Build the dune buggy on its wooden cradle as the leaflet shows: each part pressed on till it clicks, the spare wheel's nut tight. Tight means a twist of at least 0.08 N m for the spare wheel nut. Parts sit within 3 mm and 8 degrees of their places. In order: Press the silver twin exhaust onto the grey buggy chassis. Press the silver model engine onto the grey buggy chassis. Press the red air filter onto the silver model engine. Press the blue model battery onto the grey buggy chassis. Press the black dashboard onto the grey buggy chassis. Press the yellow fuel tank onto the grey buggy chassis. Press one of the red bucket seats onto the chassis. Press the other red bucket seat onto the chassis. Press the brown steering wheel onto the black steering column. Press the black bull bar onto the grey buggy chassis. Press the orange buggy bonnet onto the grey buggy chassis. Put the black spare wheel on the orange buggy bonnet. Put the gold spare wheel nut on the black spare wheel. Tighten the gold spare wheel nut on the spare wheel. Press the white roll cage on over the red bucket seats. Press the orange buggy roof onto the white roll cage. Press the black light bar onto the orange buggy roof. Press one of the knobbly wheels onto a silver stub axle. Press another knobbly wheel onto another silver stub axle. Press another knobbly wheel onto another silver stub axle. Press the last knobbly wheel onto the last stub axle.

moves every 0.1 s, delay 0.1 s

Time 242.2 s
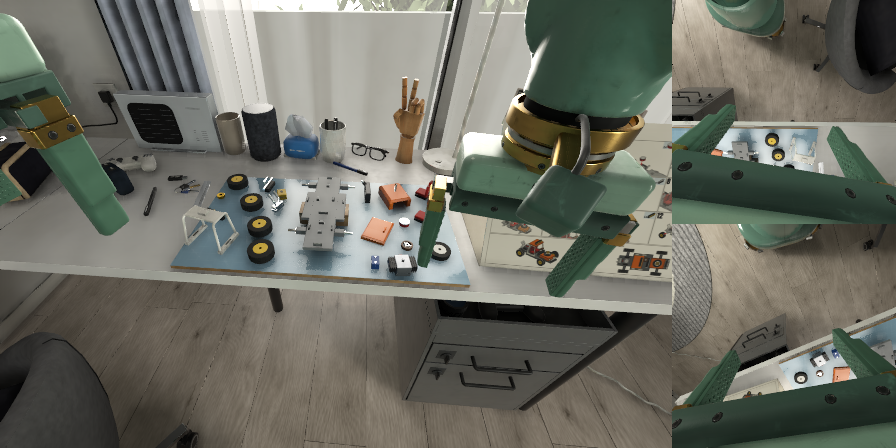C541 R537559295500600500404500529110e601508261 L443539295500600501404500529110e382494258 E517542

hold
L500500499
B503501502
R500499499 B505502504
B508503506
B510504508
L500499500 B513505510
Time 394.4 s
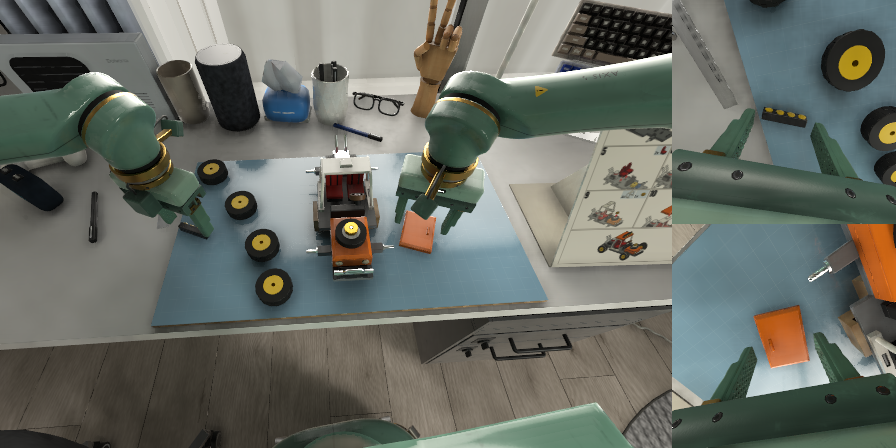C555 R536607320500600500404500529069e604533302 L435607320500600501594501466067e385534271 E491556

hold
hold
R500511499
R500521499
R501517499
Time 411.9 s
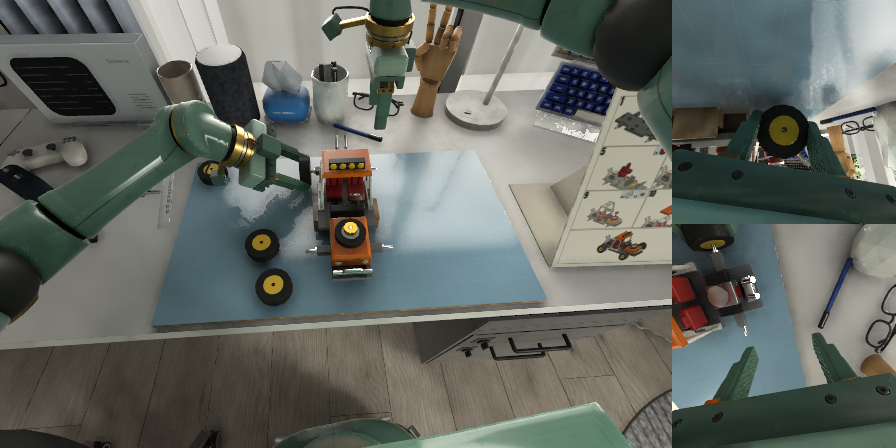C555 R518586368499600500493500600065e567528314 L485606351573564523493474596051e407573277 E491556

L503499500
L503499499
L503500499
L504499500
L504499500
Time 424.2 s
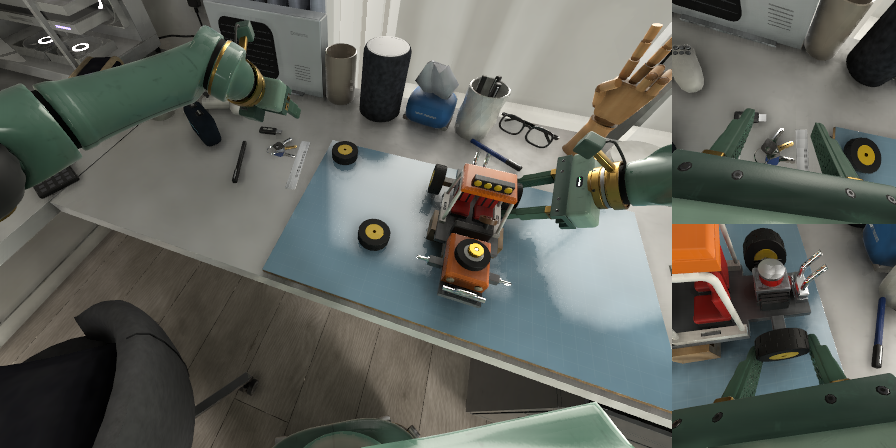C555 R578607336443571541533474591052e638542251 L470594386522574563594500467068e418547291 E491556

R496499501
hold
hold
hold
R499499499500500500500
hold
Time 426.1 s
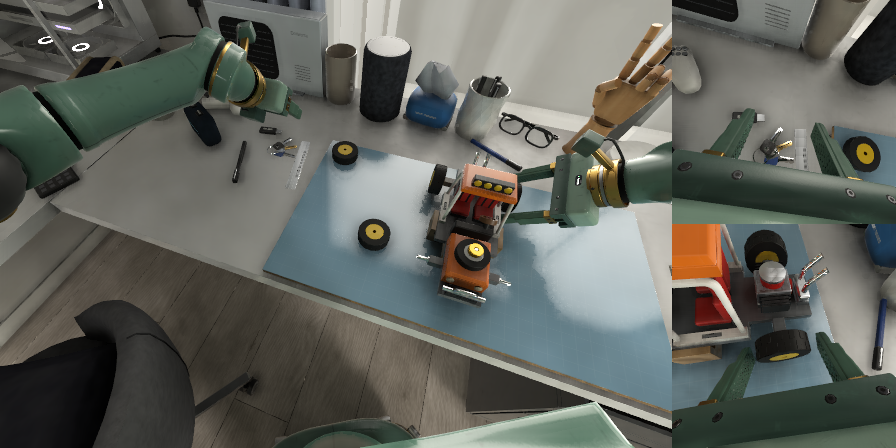C556 R578605336443571541533474591073e638542251 L474595385528573563591500459068e418548290 E491556

R495459495 L557514480509534494500
R497449495500500500494 L561515478509537493500
R498442497 L558514478507535492500
R498438499 L552512479506532492500
R490438502 L535508485504522494500
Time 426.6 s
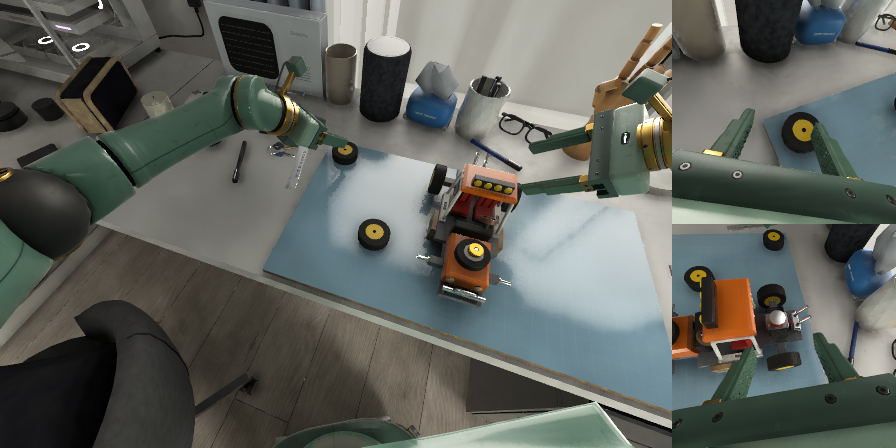C555 R576579334443571541533474591067e639542245 L503603374569560541551500414068e429562290 E491556

R478442505
R461457510 L501499498501502499500
R448476514 L499499499
R445500516
R448519515
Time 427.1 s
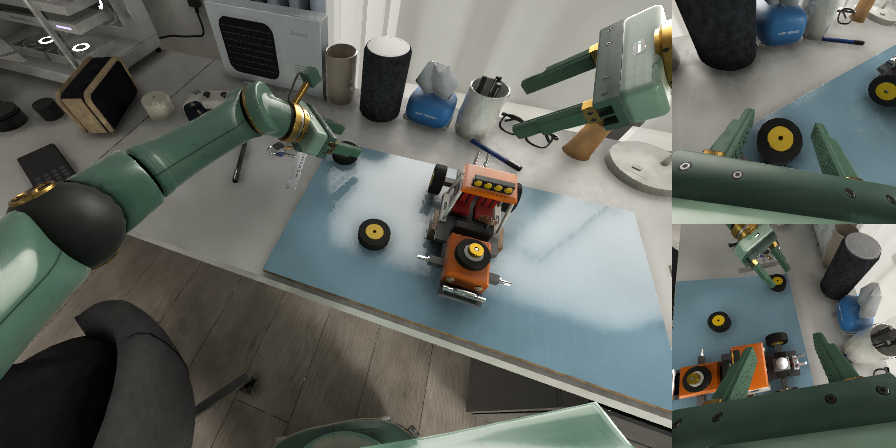C555 R559561338443572541533474591067e636536258 L507604373574557536543501410068e432564290 E491556

R463534510
R481540504e493500516
R494529500e498502504
R499511499
hold
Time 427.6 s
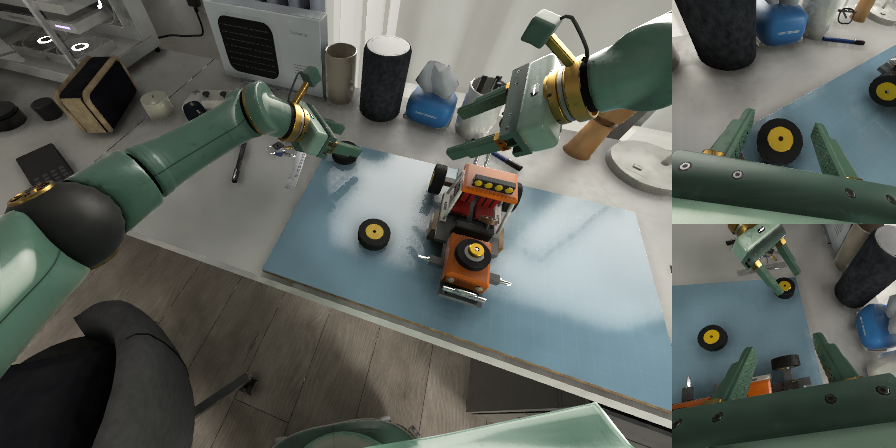C556 R545576342443571541533474591067e631534271 L507603373574557536543501410068e432564290 E491556

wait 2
R500500500
R501500500
L501499500
R501500500
hold
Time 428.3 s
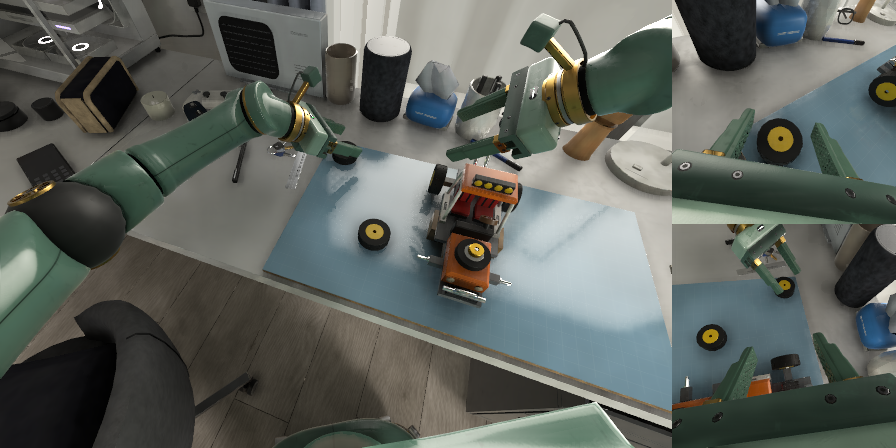C555 R546576342443571541533474591067e631534271 L507604373574557536543501410068e432564290 E491556

hold
L499513499
L499524499
L500520499
L500506500500500500480
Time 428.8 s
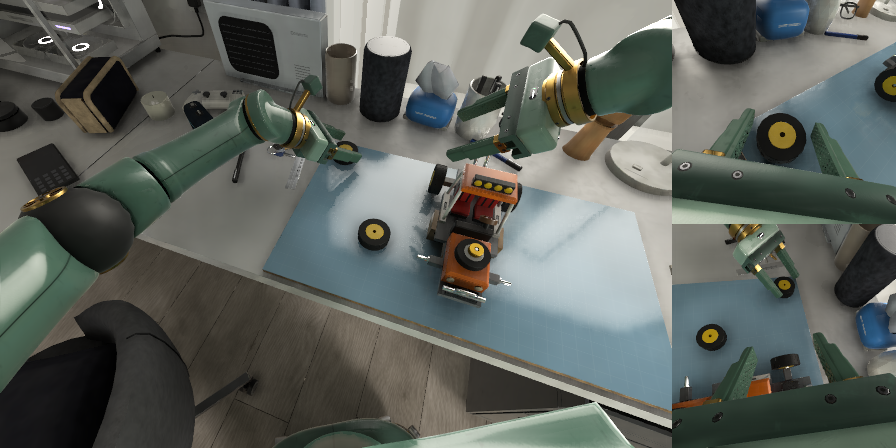C555 R546576342443571541533474591067e631534271 L507610373574557536543501410068e435567289 E491556

L500500499
hold
hold
L500499500500500500493
hold
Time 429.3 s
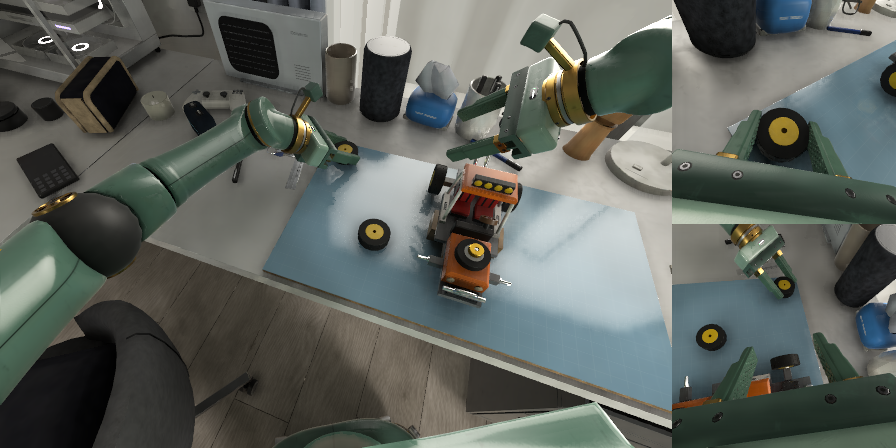C555 R546576342443571541533474591067e631534271 L507610373574557536543501410053e435567289 E491556

L500496499500499501504
L500481496499497503500
L501467492497493505500
L502469485493487508500e478468506
L503481479489482510500e487467506
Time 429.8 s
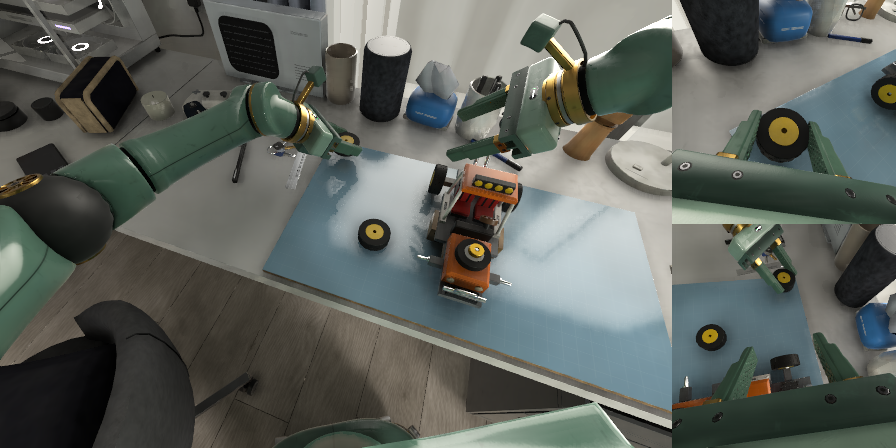C555 R546576342443571541533474591067e631534271 L507602371568562539550501413053e429562290 E491556

L503487476487479511500
L504493471483474512500
L504497465478469513500
L505500461475466511500
L506502459474466508500
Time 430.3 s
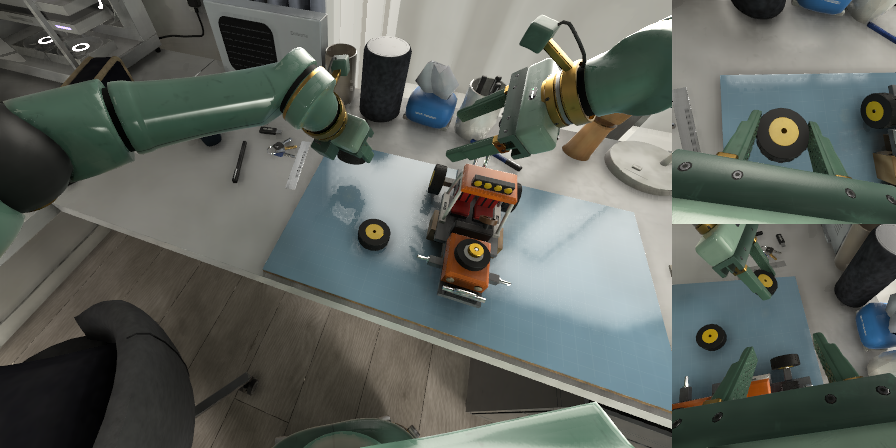C555 R546576342443571541533474591067e631534271 L509598356534585541584492446053e429544294 E491556

L508502458473465504500
L510501457472465500500
L512500456472464495500
L513500456473464492500
L514499457474463488500
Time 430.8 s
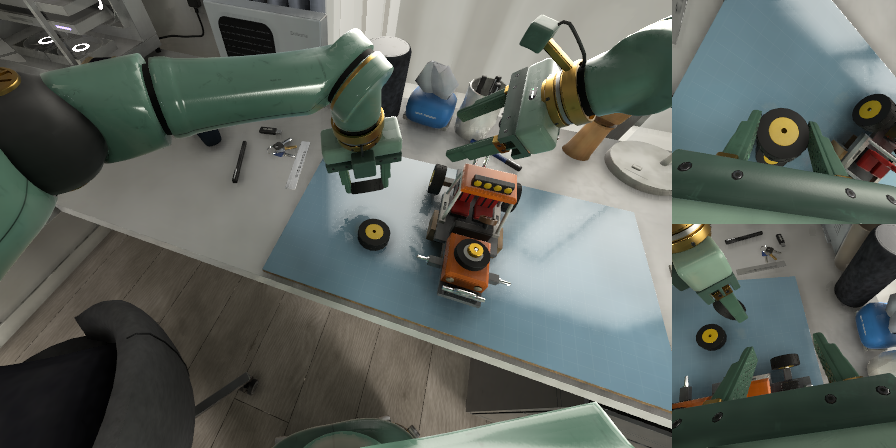C555 R546576342443571541533474591067e631534271 L514599334518598511597481513053e440539295 E491556

L516499458475463485500
L517499459478462482500
L517501461481462479500
L516507464484463478500
L515515469487467479500
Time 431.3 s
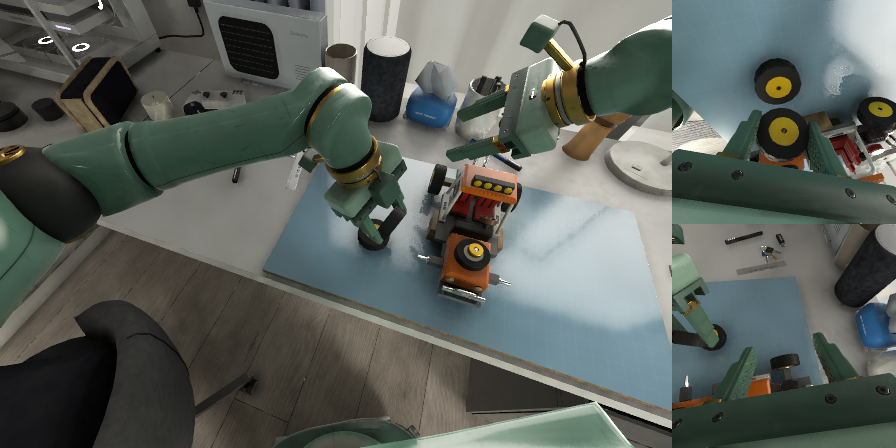C555 R546576342443571541533474591067e631534271 L523600313550587497551473581053e427561290 E491556

L516519478492479486500
L515519488497492494500
L511512495
hold
hold
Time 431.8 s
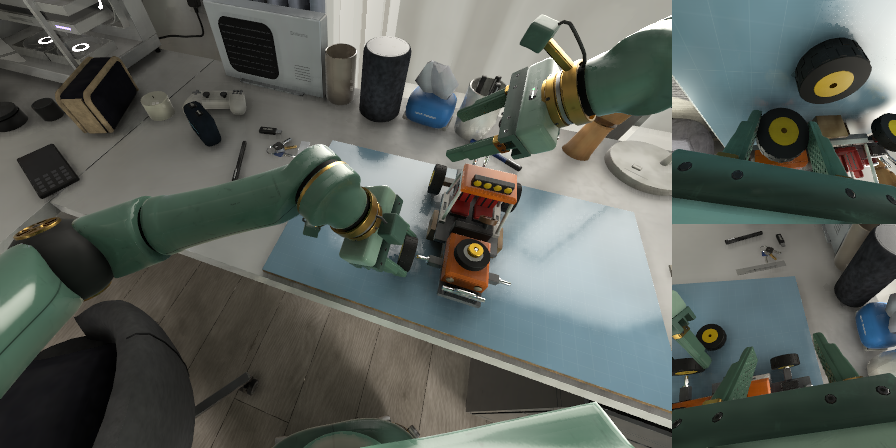C555 R546576342443571541533474591067e631534271 L529608307561580502532473591053e426573285 E491556

hold
hold
L502499499
L503499498
L504500498
L504500499
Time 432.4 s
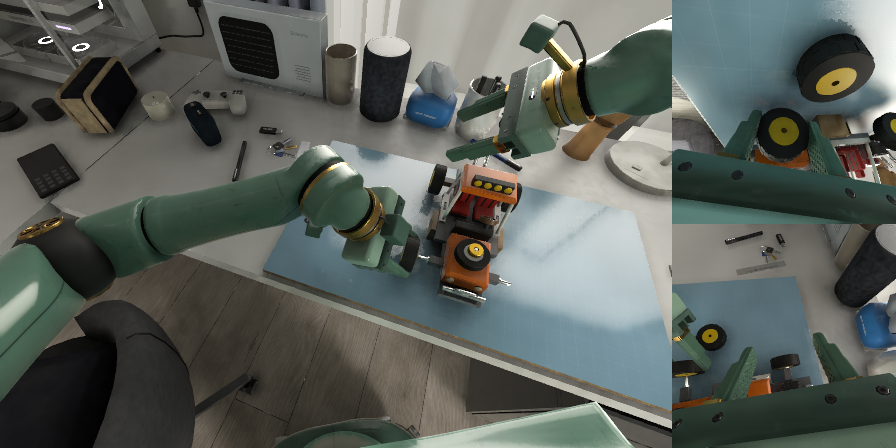C555 R546576342443571541533474591067e631534271 L530608306560580502532473591053e428573285 E491556

L504499498
L504499498
L504500498
L504500498
L505500498
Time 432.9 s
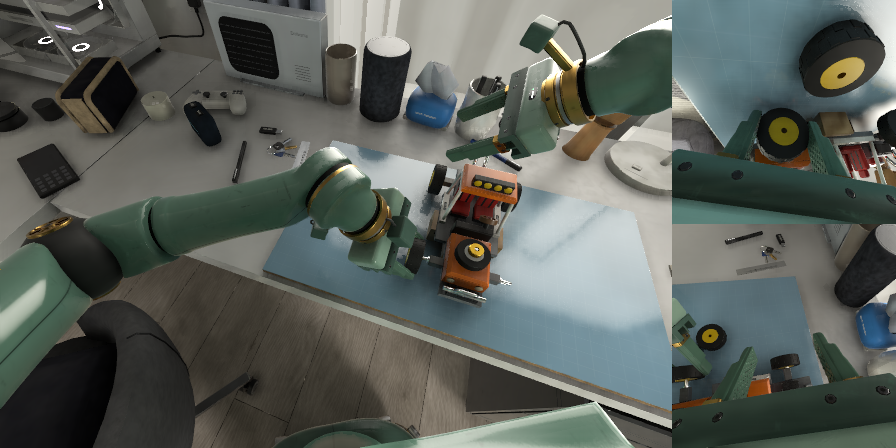C555 R546576342443571541533474591067e631534271 L532608306561580502532473591053e429573285 E491556

L505500498
L504500498
L503500499
L503500499
L503500499
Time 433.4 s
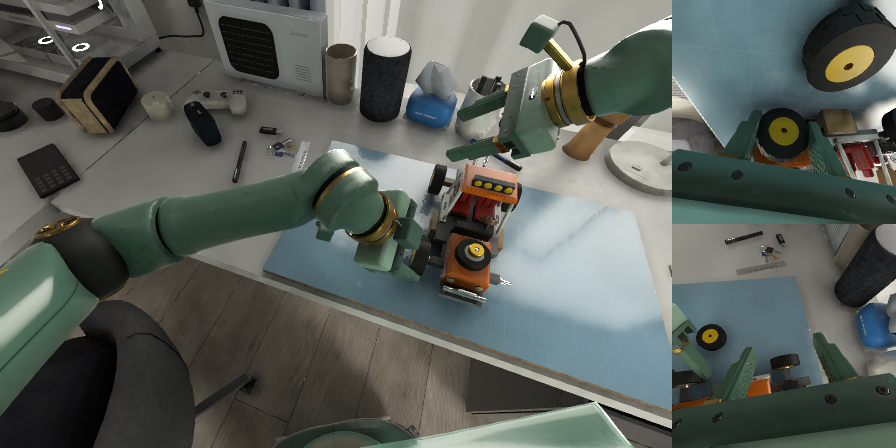C555 R546576342443571541533474591067e631534271 L534608305561580502532473591053e431574285 E491556

L503500499
L503500499
hold
L503500499
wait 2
L500500500500500500500
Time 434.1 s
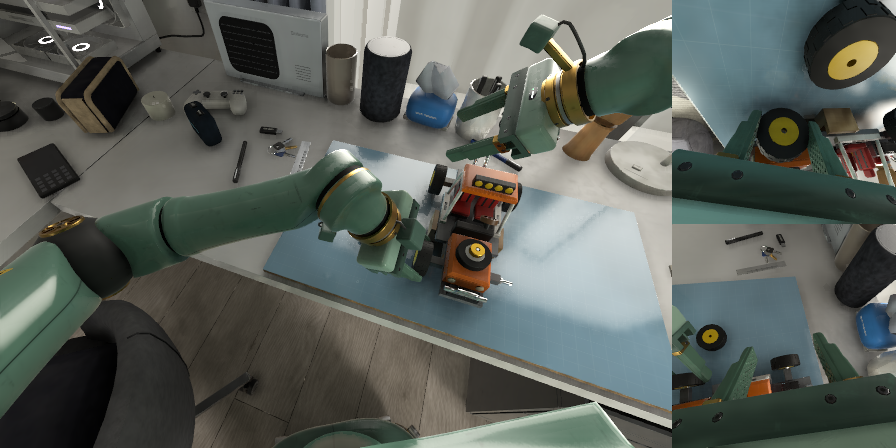C555 R546576342443571541533474591067e631534271 L534608305560580502532474591052e432573286 E491556

hold
hold
hold
L500499500
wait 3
L500500500500500500521
hold
hold
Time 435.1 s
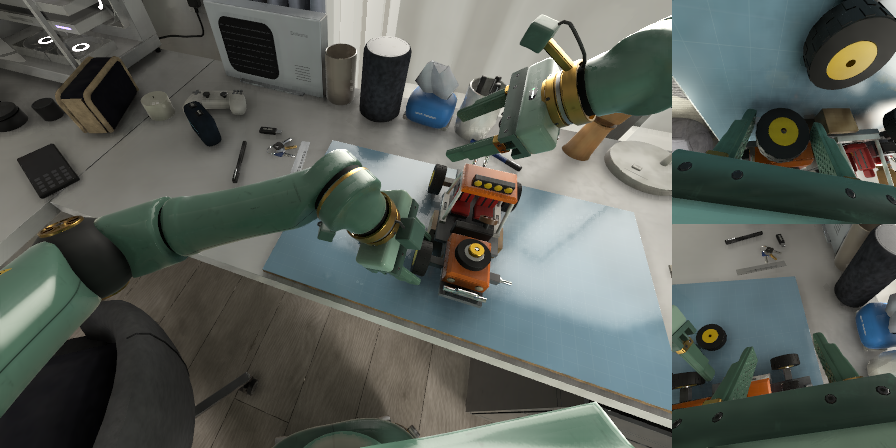C555 R546576342443571541533474591067e631534271 L534608305560580502532474591073e431574286 E491556

L500499499
L500497498
L498487497501500500500
R499500498500499498500 L494476497501500501500
R493506493497496490500 L478470505501501505500
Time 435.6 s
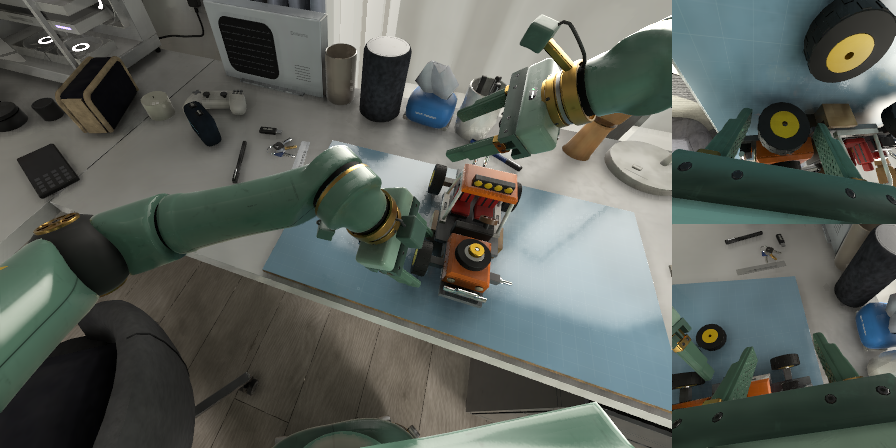C555 R546576342443571541533474591067e631534271 L533604304560580503532473591073e431573286 E491556

R486514488494493481500 L460469516500502510500
R480519485492492473500 L449473525500503512500
R479521482491491468500 L444477530501503513500
R480519481492492466500e447468552 L443480531501503513500
R481518481493493466500e436466549 L442480532500503514500
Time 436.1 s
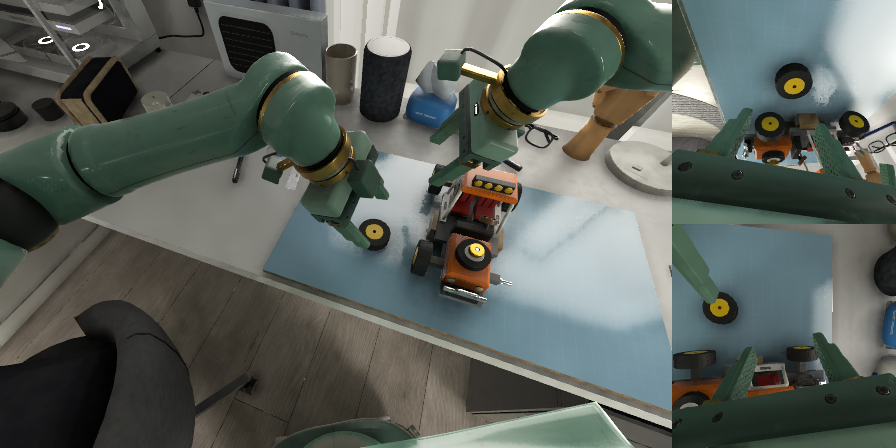C555 R537586334480595524507477597067e614523292 L508589316543590502540479589073e417552290 E491556

R481518481493493466500e427468544 L442480532500503514500
R480517482493494466500e418475538 L442480532500502514500
R480516482494495466500 L442480532500501514500
R479515482495496466500 L441479532500501515500
R480515482497496466500 L442480531500501515500
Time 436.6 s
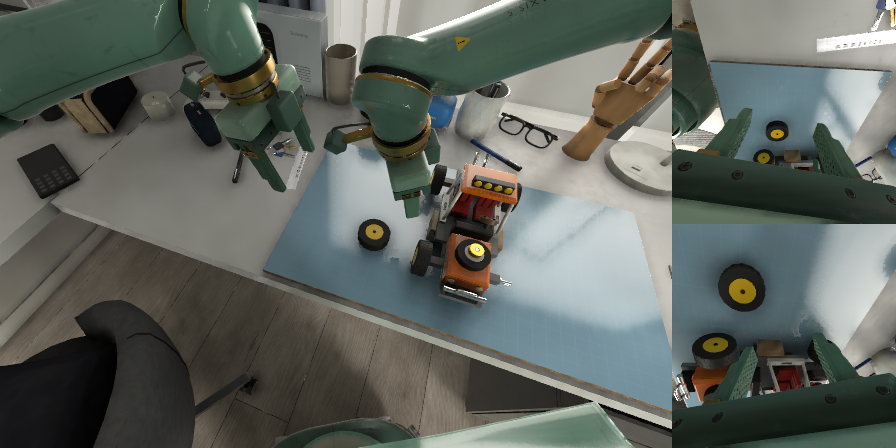C555 R528595325533594514488489599067e580513309 L481580331522597500547489588073e411537289 E491556

R480516484498497467500 L442480532501501514500
R482519486499498473500 L449481528501500513500
R486521489500499480500 L458484523500500511500
R493514493500499490500 L476490513500500507500
R498505497500499497500 L490496505
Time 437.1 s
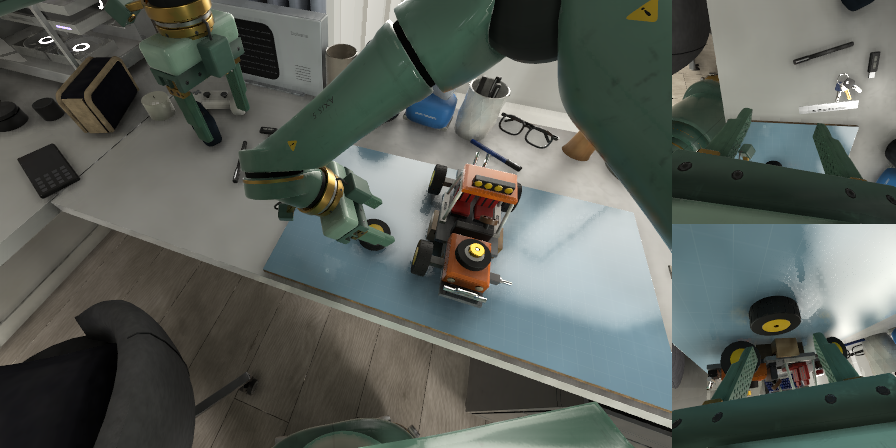C556 R519605318573567513482500598067e534521308 L455571345501600500549500587073e412521287 E491556

hold
hold
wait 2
L501500499
hold
hold
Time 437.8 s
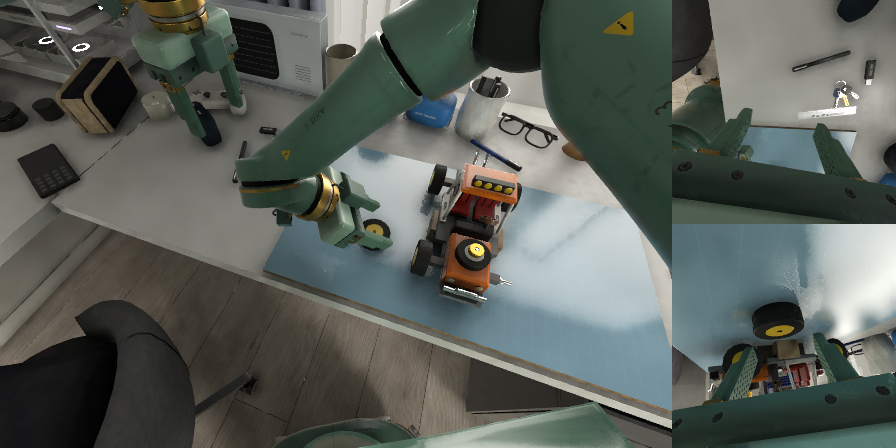C555 R519605318573567514481500598067e534521308 L454571345500600500549500587073e412521287 E491556

hold
R501513499
R501525499e498523504
R501520499e499520504
R500506500500500500480e501508502
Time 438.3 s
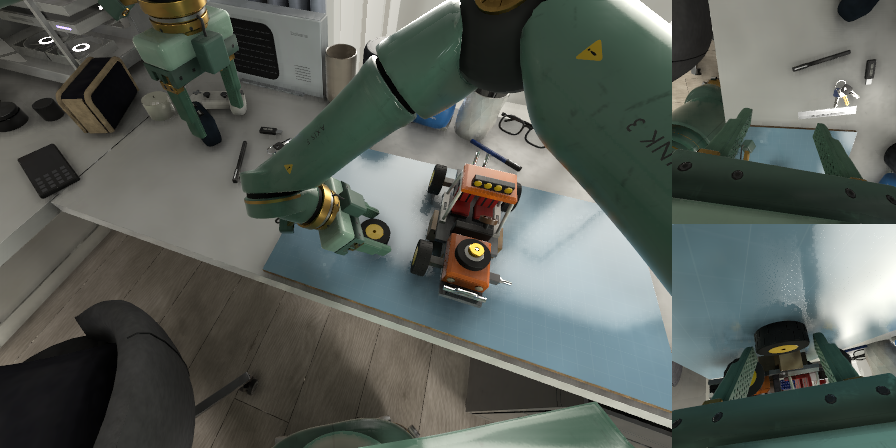C556 R519612318573567514482500598067e533527309 L455571345500600500549500587073e412521287 E491556

hold
hold
hold
R500500500
R500500500501500500494
R500496500
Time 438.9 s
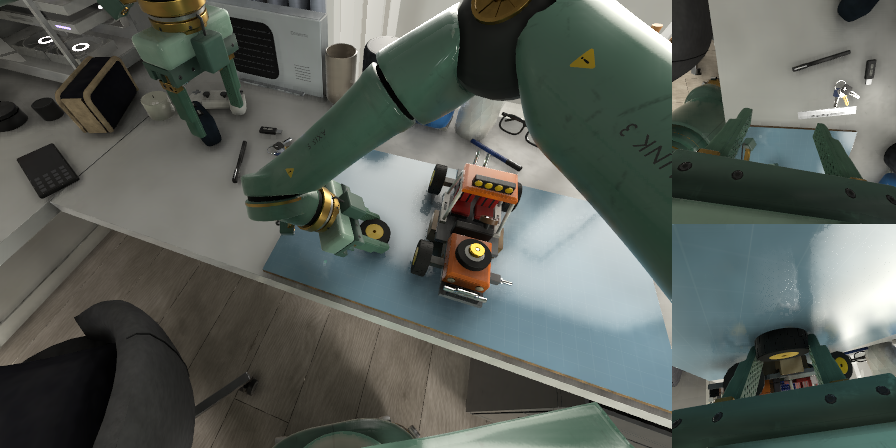C555 R519612318573567513482500598052e534527309 L455570345500600500549500587073e412521287 E491556

R500479500500500500500
R501458499
R503443497499502502500
R507438494498504505500
R520447486495510515500
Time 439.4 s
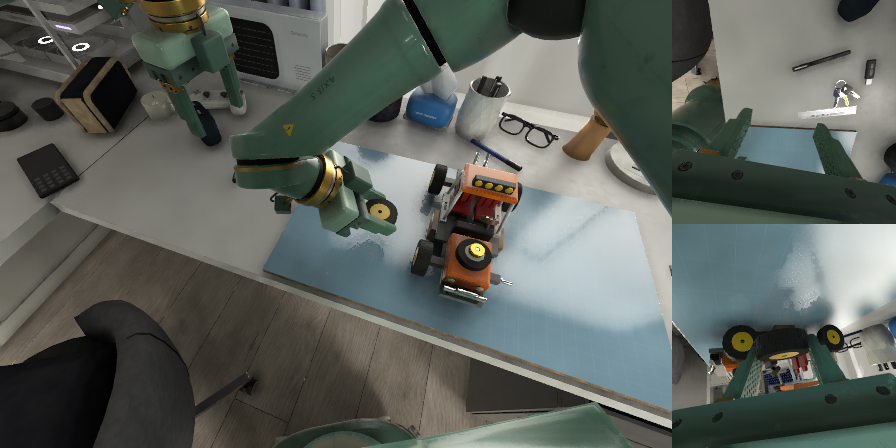C555 R520594318571569513483500598052e537515308 L455570345500600500549500587073e412521287 E491556

R533461478493516525500
R542478474492520531500
R543490472492521534500
R542498473493520535500
R541500474495518535500
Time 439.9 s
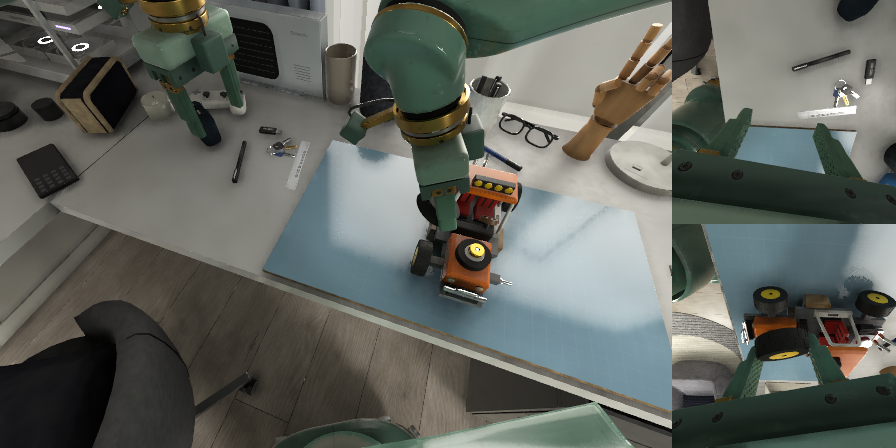C556 R540579305522596486512512599051e598510300 L455570345500600500549500587073e412521287 E491556

R540500476497517534500
R538500477499516534500
R537501479502514533500
R536502480504513532500
R536509482505512530500
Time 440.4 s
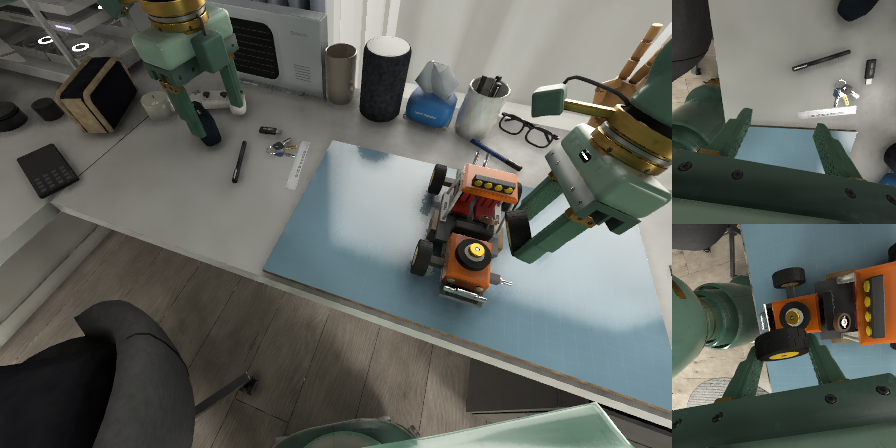C555 R560580294458590489527524593051e637539253 L454570345500600500549500587073e411521287 E491556

R537523483507511529500
R530539487507509523500e487539417 L500500500
R516553493504506513500e488524456
R502555499e496509491
R493543502e503497508
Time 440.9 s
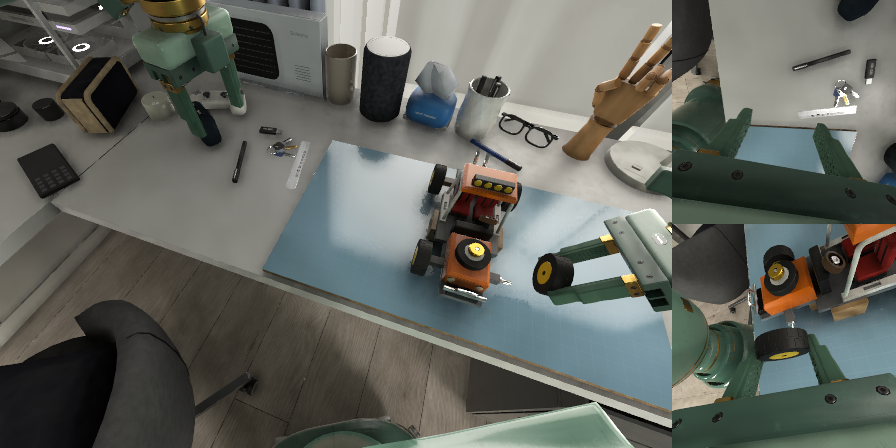C555 R572598290429571503530526592051e635556220 L455570345500600500549500587073e412521287 E491556

R491526502e505491513
Re503493509
R499501500
R500499500
hold
R499499500
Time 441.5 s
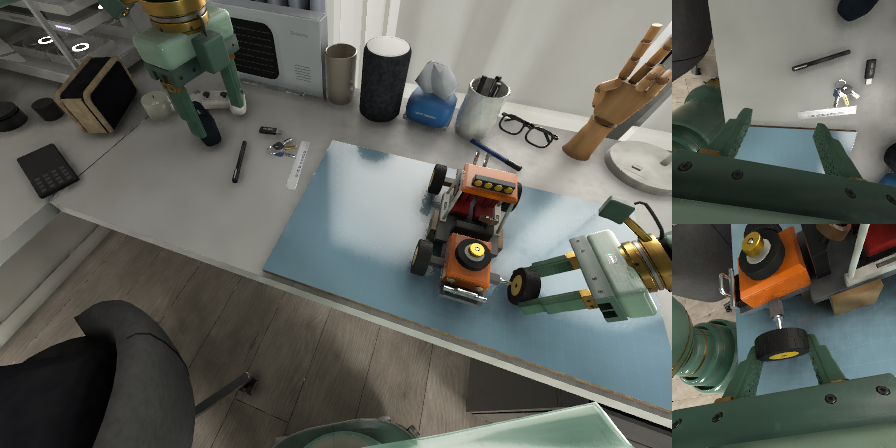C555 R569607291430572503531526592051e636554223 L455570345500600500549500587073e412521287 E491556

R497499501
R496499502e502495507
R496499501e503491506
R496500501e503492504
R496500501e502495505
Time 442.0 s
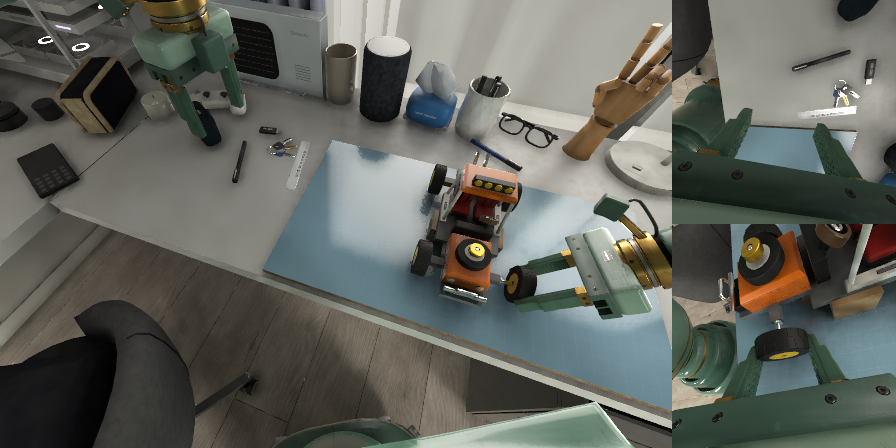C556 R568607291430572503531526592051e637551226 L455571345500600500549500587073e412521287 E491556

R496500501e502494506
R495499502e502495505
R495499502501500500500e502493507
R495499502e502493506
R495499502e502494506
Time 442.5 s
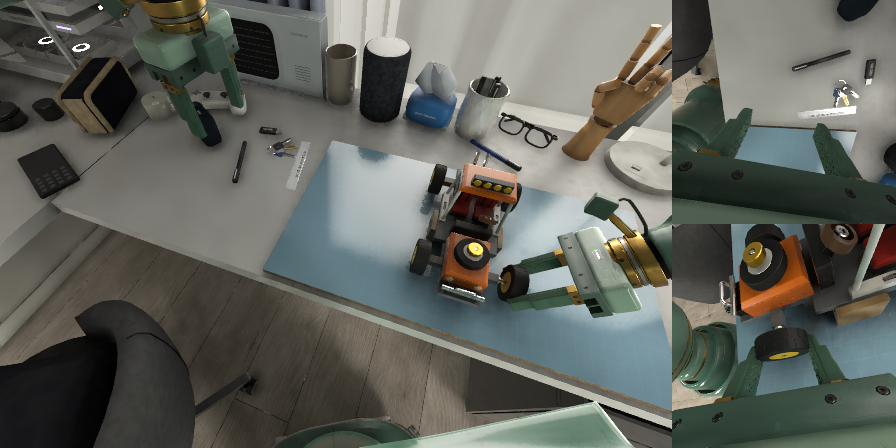C555 R565607292430572503531525592051e638548229 L455570345500600500549500587073e412521287 E491556

R496499501e501495506
R497500501e502495504
R497499501e501495506
R497499501e501496506
R496499501e501496506
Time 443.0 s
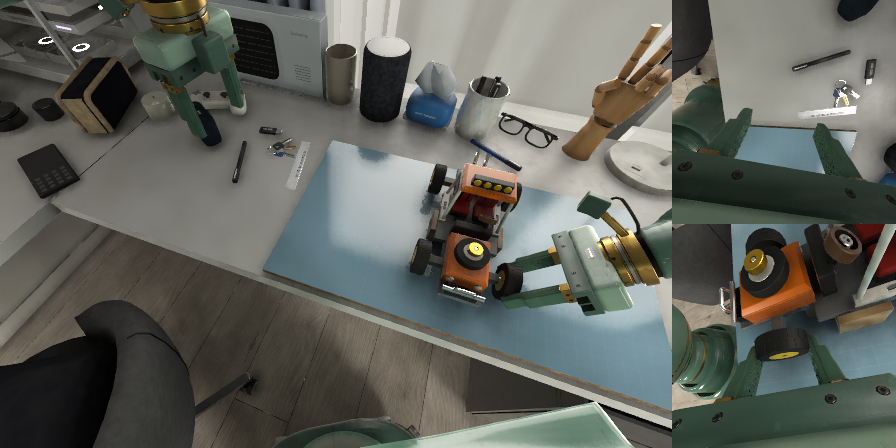C555 R563608293430572503531525592051e638546232 L455571345500600500549500587073e412521287 E491556

R496499501e501497506
hold
hold
R499499500500500500500
hold
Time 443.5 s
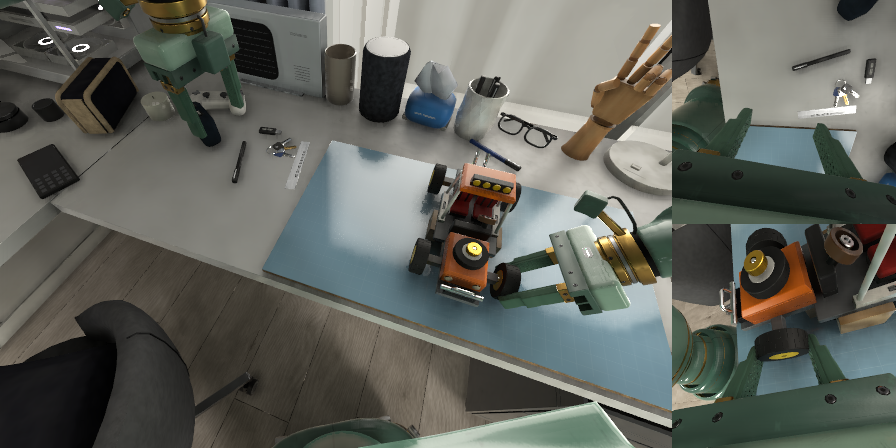C555 R563608293430572503531526591051e638545233 L455571345500600500549500587073e412521287 E491556

hold
hold
R500499500500500500500
hold
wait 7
R500500499500500500523
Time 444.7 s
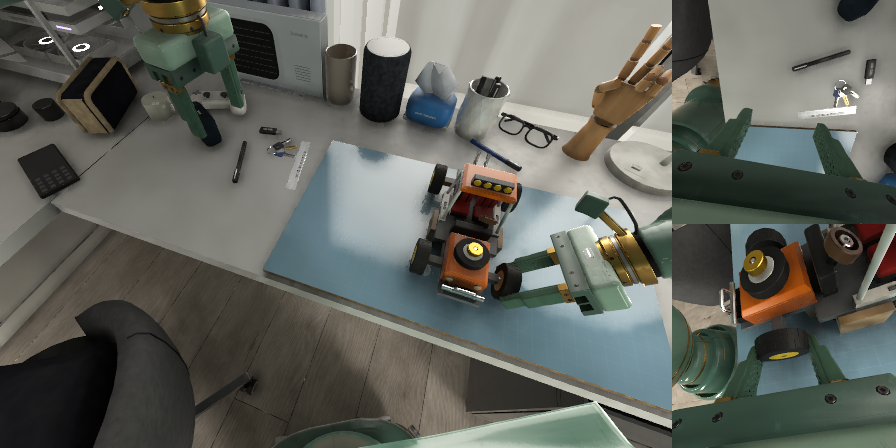C555 R563608293430572503531526591051e639545233 L455571345500600500549500587073e412521287 E491556

hold
hold
R500499500
R500494501
R499483505
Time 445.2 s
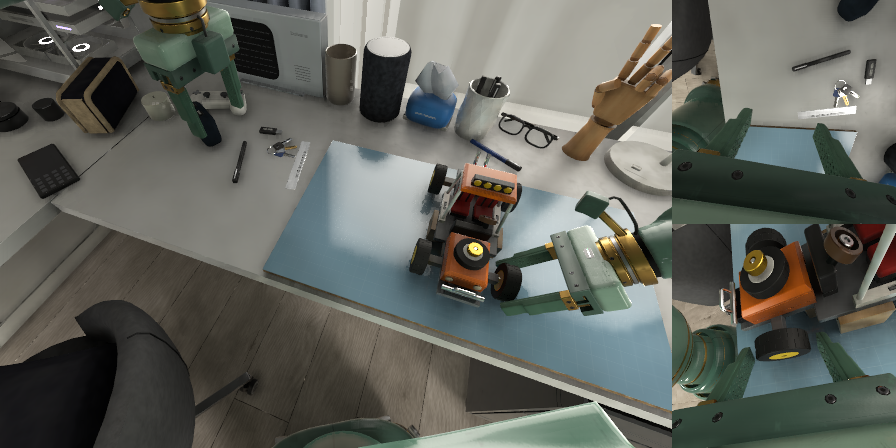C555 R563608293430572503531526591074e639545233 L455571345500600500549500587073e412521287 E491556

R502469505501500500500
R510455501
R520448494e496505473
R530448486e494505466
R535452482e493502466
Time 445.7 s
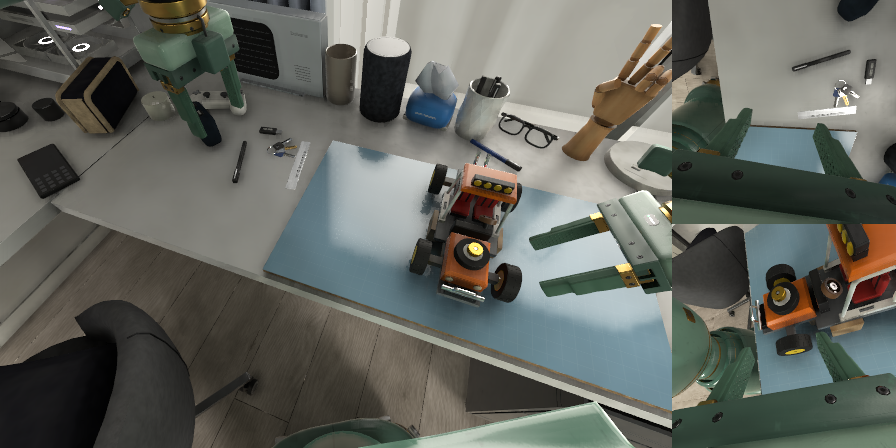C556 R571585292431572504531525592074e637546222 L455571345500600500549500587073e412522287 E491556

R533459482e494498473
R525470486e495501485
R513483492e497500495
hold
hold
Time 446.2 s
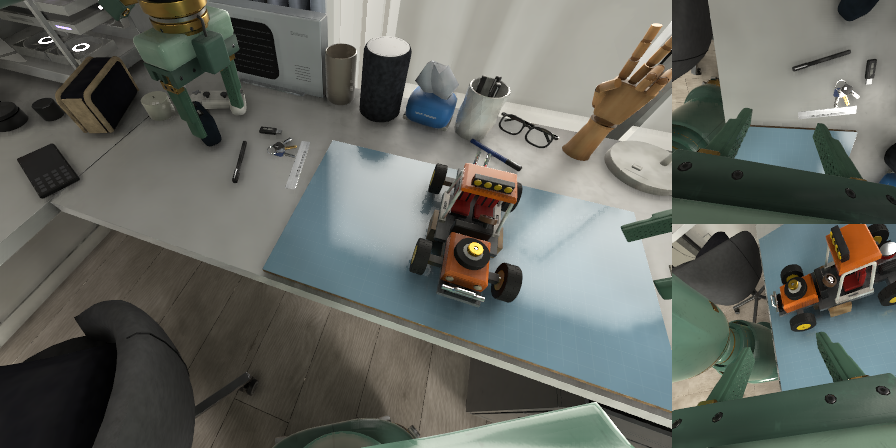C555 R582571285431572504531525592074e635545213 L455570345500600500549500587073e412521287 E491556

hold
hold
hold
hold
hold
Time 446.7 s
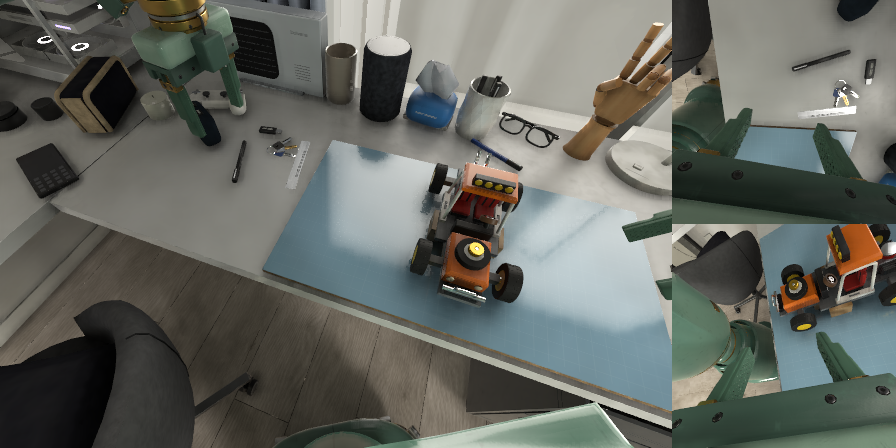C555 R582571285430572504531525592074e635545213 L455570345500600500549500587073e412521287 E491556

hold
hold
hold
hold
hold
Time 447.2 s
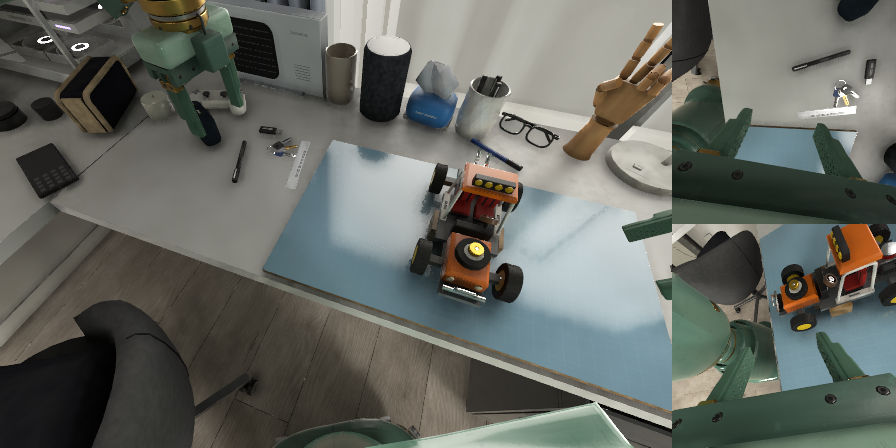C555 R582571285430572504531525592074e635545213 L455570345500600500549500587073e412521287 E491556

done
